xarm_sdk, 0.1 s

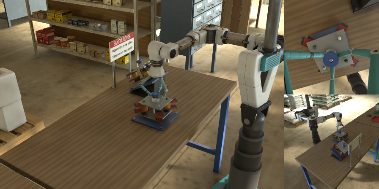R 464 235 122, 0 0 -100, -57 -82 0, 40, tips 0 -29 167, 22 12 167, -20 14 167. Base. Camera -650 1309 988, 66 -58 -48, -66 -75 -1
arm.set_servo_cartesian([464.1, 235.0, 122.2, -179.8, 0.2, -34.7])
arm.set_gripper_position(193)
arm.move_thumb(0.0, -28.9, 167.2)
arm.move_index(21.9, 12.5, 167.0)
arm.move_middle(-20.4, 13.9, 167.5)
base.move(0.0, 0.0, 0.0)

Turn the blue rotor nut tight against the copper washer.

arm.set_servo_cartesian([464.9, 235.2, 121.8, -179.9, 0.3, -75.3])
arm.set_gripper_position(108)
arm.move_thumb(0.0, -10.3, 157.7)
arm.move_index(2.4, 1.6, 156.1)
arm.move_middle(-1.4, 0.9, 155.5)
base.move(-0.2, -0.1, 0.0)
